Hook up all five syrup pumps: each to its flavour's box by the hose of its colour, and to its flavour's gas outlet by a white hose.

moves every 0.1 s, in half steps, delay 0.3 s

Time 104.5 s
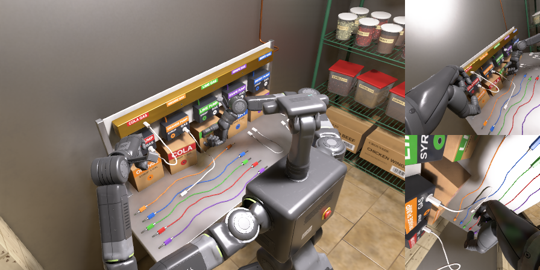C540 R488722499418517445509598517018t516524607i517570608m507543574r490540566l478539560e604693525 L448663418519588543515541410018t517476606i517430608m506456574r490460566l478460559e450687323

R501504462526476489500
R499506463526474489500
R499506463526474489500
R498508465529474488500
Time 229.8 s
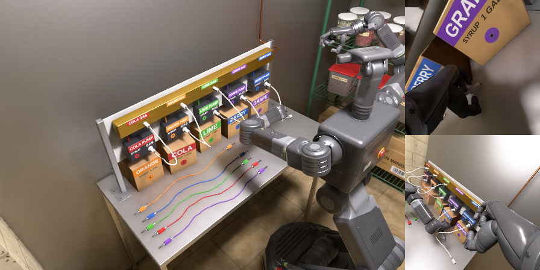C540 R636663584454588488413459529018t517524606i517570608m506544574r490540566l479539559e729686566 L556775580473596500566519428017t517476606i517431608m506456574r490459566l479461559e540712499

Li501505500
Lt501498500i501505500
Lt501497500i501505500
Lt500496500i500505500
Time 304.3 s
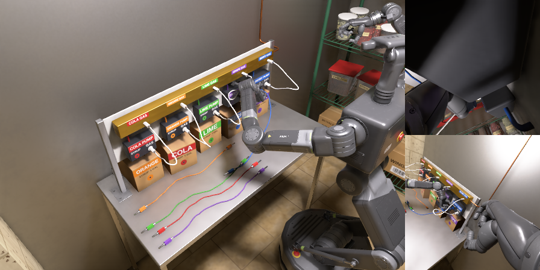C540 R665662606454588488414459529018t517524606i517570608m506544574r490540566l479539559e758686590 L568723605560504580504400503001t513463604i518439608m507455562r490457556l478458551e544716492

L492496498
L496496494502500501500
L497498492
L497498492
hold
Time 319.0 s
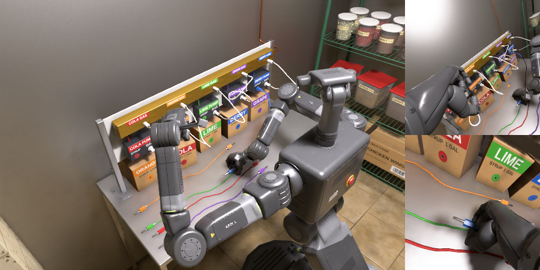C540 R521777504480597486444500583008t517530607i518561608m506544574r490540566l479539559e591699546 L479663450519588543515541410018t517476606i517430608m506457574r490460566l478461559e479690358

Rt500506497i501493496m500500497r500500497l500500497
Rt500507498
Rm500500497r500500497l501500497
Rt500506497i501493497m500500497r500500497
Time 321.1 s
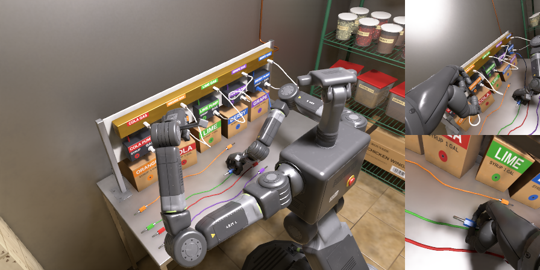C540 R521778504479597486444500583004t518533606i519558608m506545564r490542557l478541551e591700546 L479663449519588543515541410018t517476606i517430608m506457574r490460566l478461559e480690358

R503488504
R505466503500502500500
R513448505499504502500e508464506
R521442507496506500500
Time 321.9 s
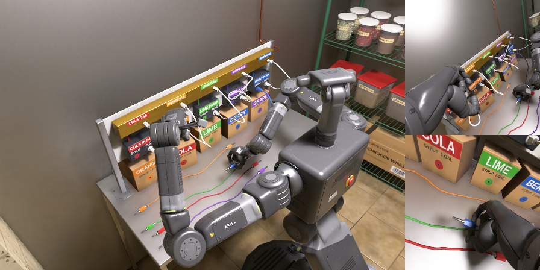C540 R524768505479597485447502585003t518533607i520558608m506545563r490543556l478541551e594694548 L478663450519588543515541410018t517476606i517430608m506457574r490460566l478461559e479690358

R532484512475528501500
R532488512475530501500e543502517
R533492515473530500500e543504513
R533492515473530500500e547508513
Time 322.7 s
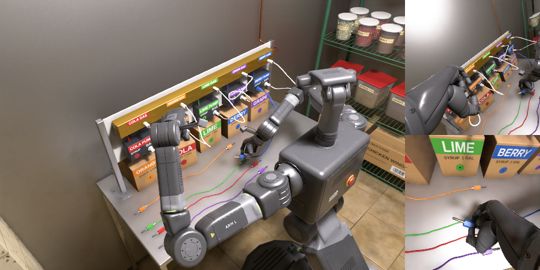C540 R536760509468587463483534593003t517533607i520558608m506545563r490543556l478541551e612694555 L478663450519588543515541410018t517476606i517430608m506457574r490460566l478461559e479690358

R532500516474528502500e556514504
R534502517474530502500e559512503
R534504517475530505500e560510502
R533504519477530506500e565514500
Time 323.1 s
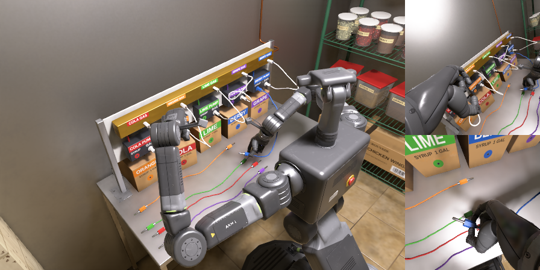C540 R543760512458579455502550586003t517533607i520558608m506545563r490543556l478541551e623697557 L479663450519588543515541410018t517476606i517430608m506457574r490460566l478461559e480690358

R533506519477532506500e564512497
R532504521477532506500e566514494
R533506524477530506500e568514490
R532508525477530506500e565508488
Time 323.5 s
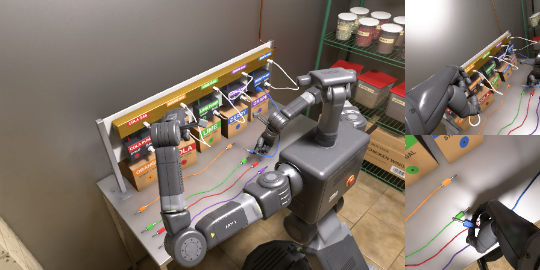C540 R549761515445569453518565574003t517533607i520558608m506545563r490543556l478541551e636700558 L479663450519588543515541410018t517476606i517430608m506457574r490460566l478461559e479690358

R532510530477532506500
R529510535477532506500
R525510544477530506500
R519512555477528506500
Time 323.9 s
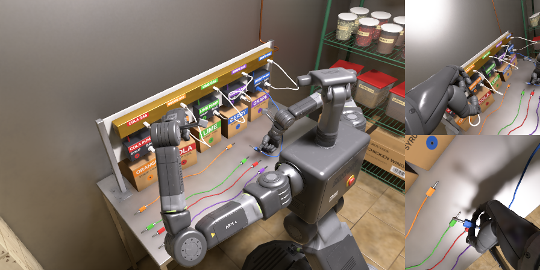C540 R555762520431558456530577556003t517533607i520558608m506545563r490543556l478541551e649702556 L479663449519588543515541410018t517476606i517430608m506457574r490460566l478461559e479690358

R507512573485518503500
R492512590
R476508591
R465506581500500500500e467496512
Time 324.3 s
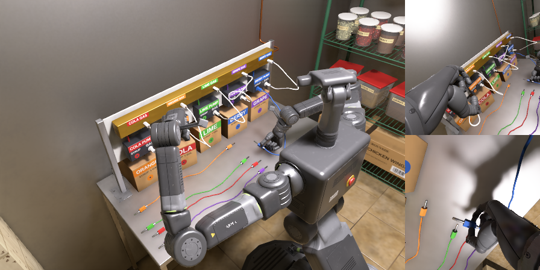C540 R559764530421548463536586535003t517533607i520558608m506545563r490543556l478541551e661703552 L479663449519588543515541410018t517476606i517430608m506457574r490460566l478461559e479690358

R459502571
R459500562
R463500551
R471500539
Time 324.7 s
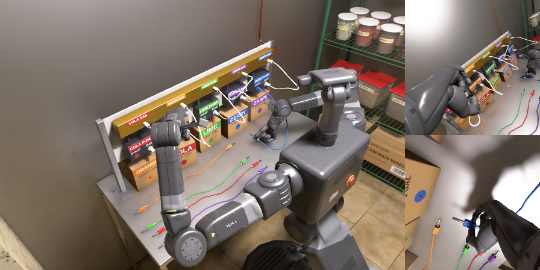C540 R553766548420548463536587534003t517533607i520558608m506545563r490543556l478541551e659702553 L479663450519588543515541410018t517476606i517430608m506457574r490460566l478461559e479690358

R484500523t503516491i502484490
hold
hold
R501498498
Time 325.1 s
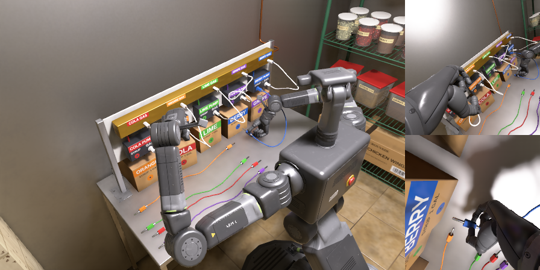C540 R546766558420548463537587534003t517533607i520558608m506545563r490543556l478541551e651703555 L479663450519588543515541410018t517476606i517430608m506457574r490460566l478461559e480690358

hold
hold
hold
hold
hold
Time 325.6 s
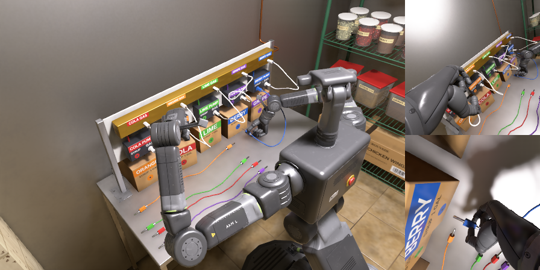C540 R546766558420548464537587534003t518533607i518558608m506545563r490543556l478541551e650703555 L479663450519588543515541410018t517476606i517430608m506457574r490460566l478461559e480690358

R493500510498500499500
R486502518496500498500
R483502520496500495500
R485500520
R488498514
R493498510
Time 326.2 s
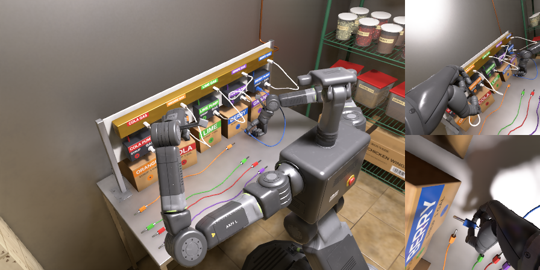C540 R544766560420548463537587533003t518533607i518558608m506545563r490543556l478541551e648704556 L479663450519588543515541410018t517476606i517430608m506457574r490460566l478461559e480690358

R495498509
R495498509
R495500509
R496500507
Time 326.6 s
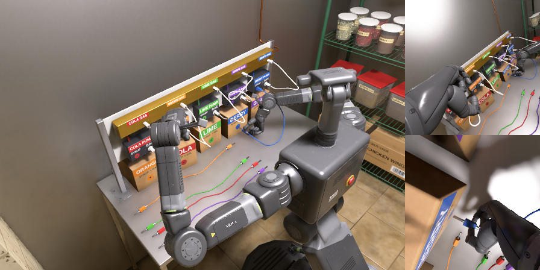C540 R542767563421549463539587532003t518533607i518558608m506545563r490543556l478541551e645704556 L479663450519588543515541410018t517476606i517430608m506457574r490460566l478461559e480690358

R496498507
R496498507
Rt501516491
hold
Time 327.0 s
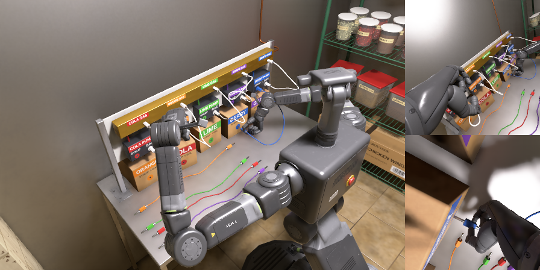C540 R541767565421549463539587532003t518533607i518558608m506545563r490543556l478541551e643705556 L479663450519588543515541410018t517476606i517430608m506457574r490460566l478461559e480690358

hold
R496496503t502522486i505478485
R492494507t503527481i506475480
R488494510i506474479
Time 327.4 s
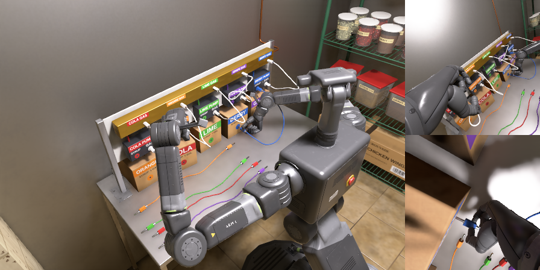C540 R540767566421549463539587532003t518533607i518558608m506545563r490543556l478541551e642705556 L479663450519588543515541410018t517476606i517430608m506457574r490460566l478461559e480690358

R487494511e485492503
R486494513
R486492518
R485494517
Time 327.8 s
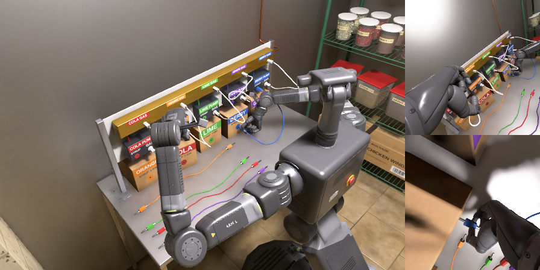C540 R539766566421549462539587532002t517534606i518558608m506545563r490543556l478541551e641705557 L479663450519588543515541410018t517476606i517430608m506457574r490460566l478461559e480690358

R485492517
R483490520
R481490524
hold
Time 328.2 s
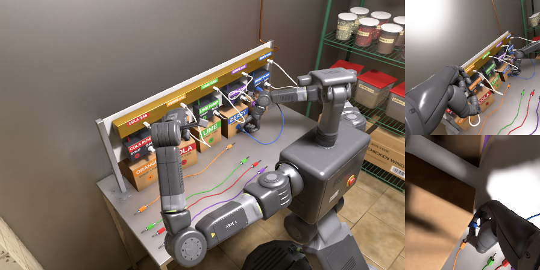C540 R537766568422549462539586531002t516535606i518558608m506545563r490543556l478541551e639704557 L479663449519588543515541410018t517476606i517430608m506457574r490460566l478461559e479690358

R485492517
hold
hold
hold
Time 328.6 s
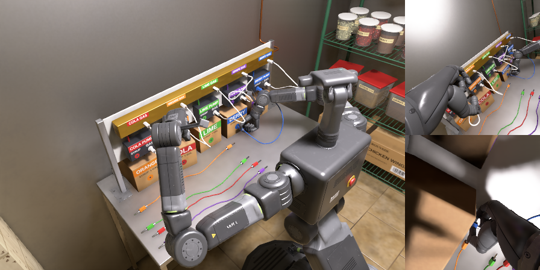C540 R536766569422549462540586531002t515535605i518559608m506545563r490543556l478541551e637704557 L479663449519588543515541410018t517476606i517430608m506457574r490460566l478461559e479690358

R488490514
R486490518
R483490520
R483492520
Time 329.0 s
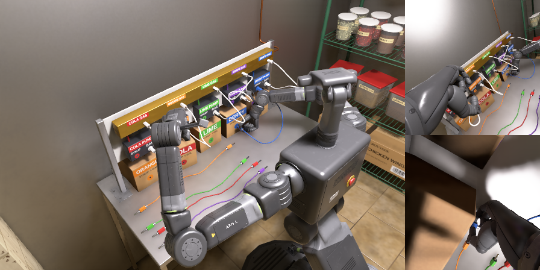C540 R535766570422549462540586531002t516535606i518559608m506545563r490543556l478541551e636704557 L479663449519588543515541410018t517476606i517430608m506457574r490460566l478461559e479690358

R485490520
hold
hold
hold
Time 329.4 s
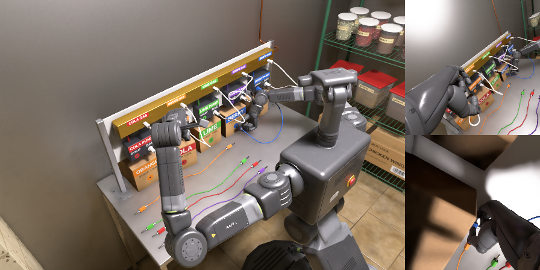C540 R534766571422549462540586531002t515535605i518559608m506545563r490543556l478541551e635705557 L479663449519588543515541410018t517476606i517430608m506457574r490460566l478461559e479690358

hold
R488492514
R486492518
R483490520
R481490524
R479490527
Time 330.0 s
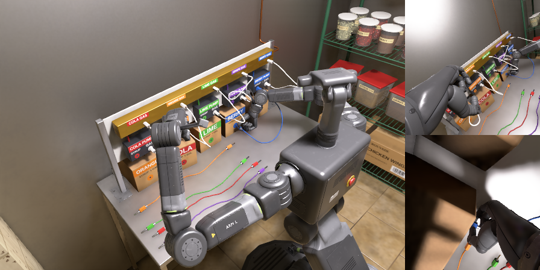C540 R534766571422549462540586531002t515535605i518559608m506545563r490543556l478541551e634705557 L479663449519588543515541410018t517476606i517430608m506457574r490460566l478461559e479690358

R479490527
R483492520
hold
hold
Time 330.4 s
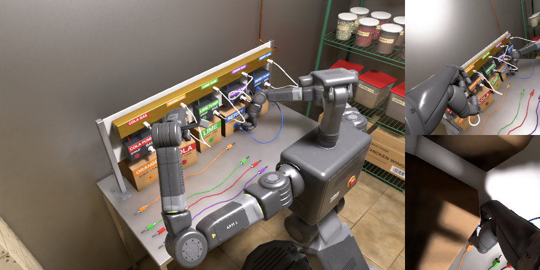C540 R533766573421549463540586531001t514536605i518559608m506545563r490543556l478541551e632705557 L479663449519588543515541410018t517476606i517430608m506457574r490460566l478461559e479690358

hold
hold
R496494507
R501496503
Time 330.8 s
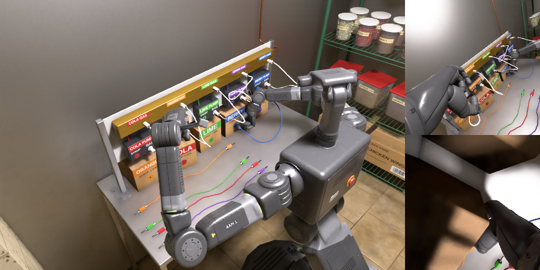C540 R532766574422549463540586531001t514536605i518559608m506545563r490543556l478541551e631705557 L479663449519588543515541410018t517476606i517430608m506457574r490460566l478461559e479690358

R502496501
R505498498
hold
hold
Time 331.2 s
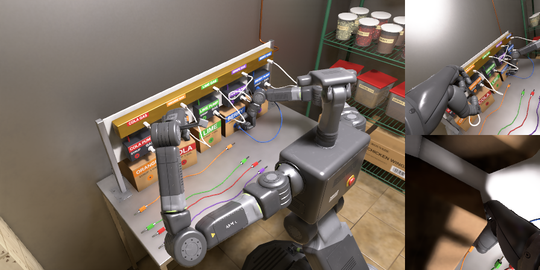C540 R532766574421549463539587531001t515536605i518559608m506545563r490543556l478541551e632705557 L479663449519588543515541410018t517476606i517430608m506457574r490460566l478461559e479690358

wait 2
R501498498t504520488i505477486 L506498501495498497500
R500498500t501507496i501491496 L511500505487494495500
Rt500499500i501500500 L520506515480490492500
Rt500499500i500501500 L529512522475486492500
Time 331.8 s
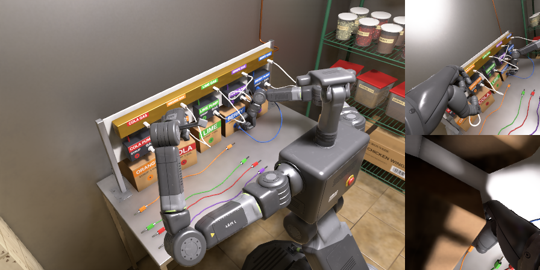C540 R532766574421549463539587532002t516536605i519559608m506545563r490543556l478541551e633705557 L478663450519588543515541410018t517476606i517430608m506457574r490460566l478461559e479690358

R505496498t500498499i500501499 L540520527471484490500
R514494498t500498500i500501499 L549526532470484489500
R523490498t500494501i499505499m500500502r500499501l500499501 L554532535468484488500
R533486497t501489501i499510499m500499506r500500503l501498503 L558538536468484488500
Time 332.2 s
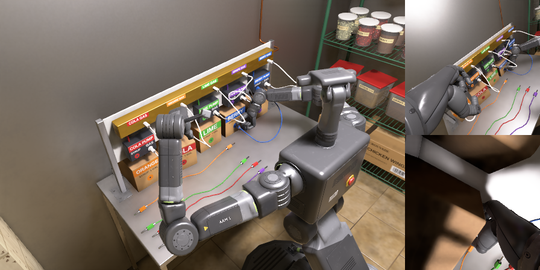C540 R532766574421549463539587532004t515534606i518561609m506545563r490543556l478541551e633705557 L482665452522592533523528407018t517476606i517430608m506457574r490460566l478461559e473691369

R539484491t501492500i499508499m500498507r500499504l501498505 L559544537468484488500
R541486485i499504499m500499507r500497505l500500504 L561548538470484489500e489476557
R537490476t501500500m500500505r500498505l500500502 L562554541468484488500
R534494468i500499500m500501504r500499505l500500502e521496499 L563558539471484487500e497472550
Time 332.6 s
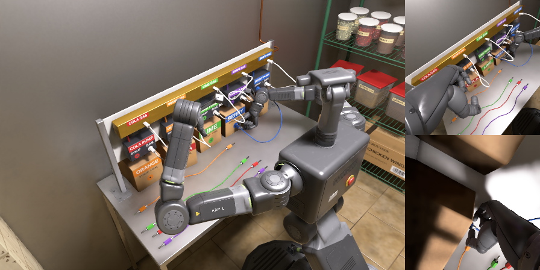C540 R536765573421549463539587532014t516527606i517567608m506544565r490542557l478540552e637704557 L492672458527595514535504406018t517476606i517430608m506457574r490460566l478461559e468688383

R532496465e536492496 L563562539474484489500e498474544
R534492466r500500502l500500502e539490495 L563566539480486494500e496484552
R539492459r500500501 L566572538490488502500
R543490455l501500502 L567572537503490508500
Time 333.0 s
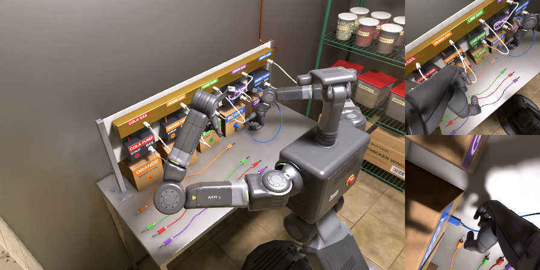C540 R544763569421549463539586532019t517523606i517571607m506544573r490540564l478540556e646703556 L505684466535594496545479413018t517476606i517430608m506457574r490460566l478461559e466684396

R548486450 L568574535508492511500
R548482450 L567576532509494514500
R548478450 L565578531507494513500
R547474452 L562578532508492511500
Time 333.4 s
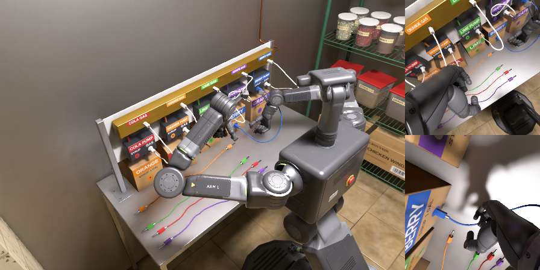C540 R551762561421549463539587532018t517524606i517570607m506544574r490540566l478539559e655701554 L519699475535593491553473420018t517476606i517430608m506457574r490460566l478461559e466682407

R549468453500498500500 L560582533508492511500
R551460454504496502500 L558584532508494511500
R551448457507490504500 L557584529508494511500e539516594
R553438458512484508500 L556584527508494511500e545504591
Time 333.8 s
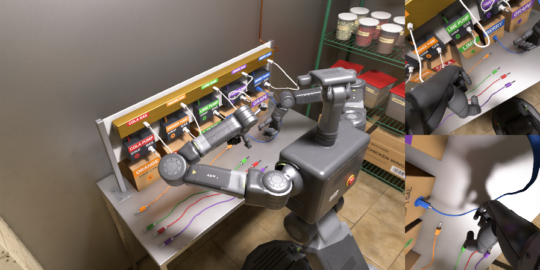C540 R562758551421549463539587532018t517524606i517570607m506544574r490540566l479539559e666699550 L532716482527596498559482421018t517476606i517430608m506457574r490460566l478461559e468685424

R551424466517478511500 L550584526508494511500e552518587
R548418473520474513500 L548584525506494510500e554522584
R539416482522470514500 L543582522507494508500e555518576
R531416491523470516500 L536578521507496508500e555524564
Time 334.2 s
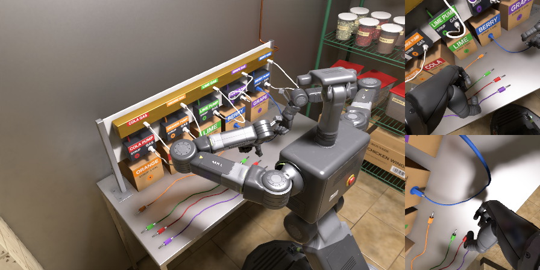C540 R571749543422549461535586537018t517524606i517570607m506544574r490540566l479539560e679695543 L543732488520598503563489423018t517476606i517430608m506457574r490460566l478461559e476688444

R525418499523470516500 L531574518504496506500e546540551
R520422501524472515500 L524566515e536542534
R515424506524472515500 L516556508
R513426509522470514500 L509540505502500501500
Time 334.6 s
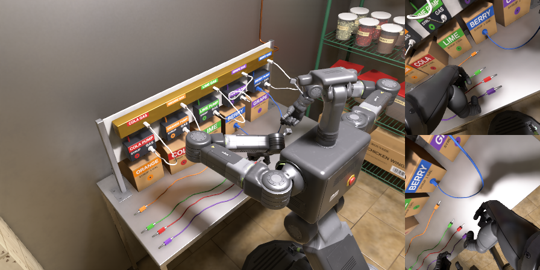C540 R582730538425548453516581557018t517524606i517570607m506544574r490540566l479539560e691692533 L554752495512599508566498425018t517476606i517430608m506457574r490460566l478461559e487693460

R512430511521470515500 L502522501
R511432513523472516500
R510434512524472515500
R508436511522472514500
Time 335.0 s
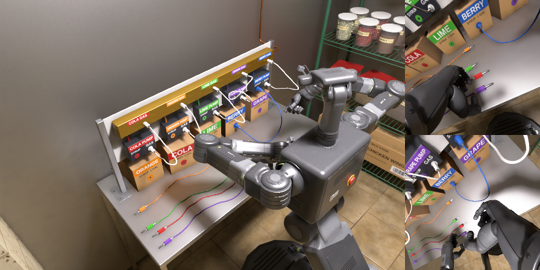C540 R586716539430548448497571570018t517524606i517570607m506544574r490540566l479539560e696692528 L557763497511599509567499426018t517476606i517430608m506457574r490460566l478461559e493701465

R507438513524472515500
R506442514524472515500
R507444513526474511500
R505446512529476508500
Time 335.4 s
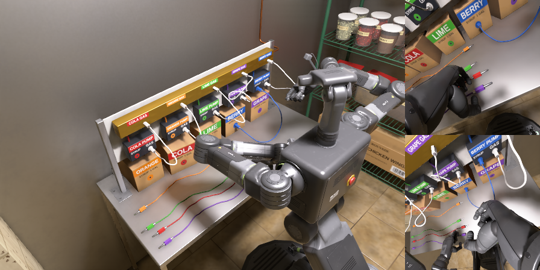C540 R589701541437551441472556578018t517524606i517570607m506544574r490540566l479539560e697691527 L558765497510599510567500426018t517476606i517430608m506457574r490460566l478461559e493702465

R506450510532478508500
R504452509532480508500
R505454507533480506500
R505454507533480506500
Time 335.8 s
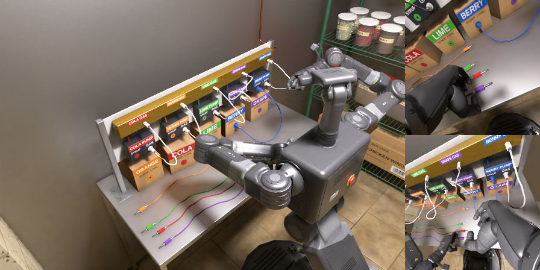C540 R591691544443556440455540580018t517524606i517570607m506544574r490540566l479539560e695691529 L558765497510599510567500426018t517476606i517430608m506457574r490460566l478461559e493702465

R505458507533480506500
R505460507533480506500
R506462505533480506500
R506462505533480506500
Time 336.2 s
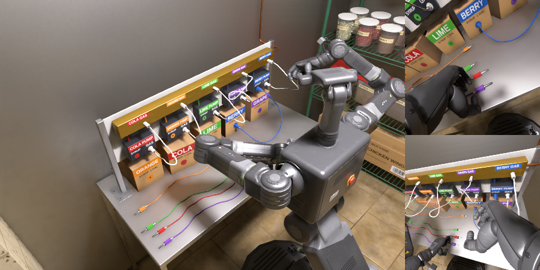C540 R593681547450569448440515578018t517524606i517570607m506544574r490540566l479539560e693689531 L558765497510599510567500426018t517476606i517430608m506457574r490460566l478461559e493702465

R504464505533478506500
R505466503533478506500
R506470501533480506500
R508472502533480506500
